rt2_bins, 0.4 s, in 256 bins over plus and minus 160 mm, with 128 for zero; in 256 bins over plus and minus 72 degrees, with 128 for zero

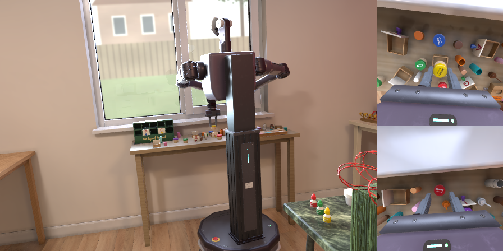R 488 -362 73, 25 -4 -97, -17 -99 0, 46. L 479 -68 92, 0 0 -100, -17 -99 0, 34. Base. Camera -1496 730 481, 94 -28 -17, -30 -95 -7

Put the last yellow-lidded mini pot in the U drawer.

0 128 128 128 128 128 128 148 121 129 94 128 128 128 187 128 128 128
